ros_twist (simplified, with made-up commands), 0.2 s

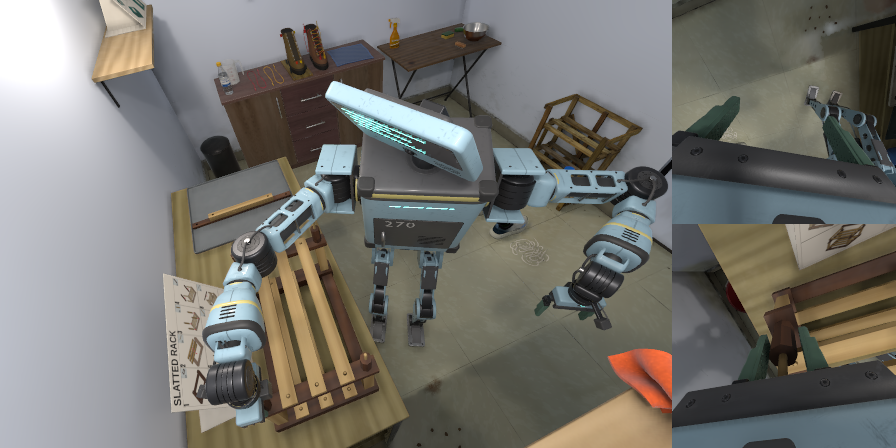R 622 -360 262, 0 0 -100, -93 -38 0, 38. L 261 435 135, 0 0 -100, 0 -100 0, 110. Base. Camera 723 -89 1084, -62 -16 -77, -14 99 -9

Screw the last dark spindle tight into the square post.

right_twist: {linear: {x: -0.003, y: 0.000, z: -0.001}, angular: {x: -0.04, y: -0.01, z: 2.10}}
right_gripper: {position: 0.038}
left_twist: {linear: {x: 0.000, y: 0.000, z: 0.000}, angular: {x: 0.00, y: 0.00, z: 0.00}}
left_gripper: {position: 0.110}
cmd_vel: {linear: {x: 0.000, y: 0.000}, angular: {z: 0.00}}
